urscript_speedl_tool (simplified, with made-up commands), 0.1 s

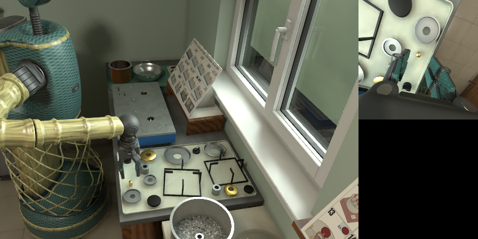R -153 916 937, 0 100 1, -97 0 -25, 49. Base. Camera 1006, 3 57 82, 100 -5 0

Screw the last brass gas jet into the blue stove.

speedl(in_tool([0.007, 0.000, 0.042, 0.00, 0.00, 0.00]), a=5)
rq_move(145)
set_base([0.000, 0.000, 0.00])
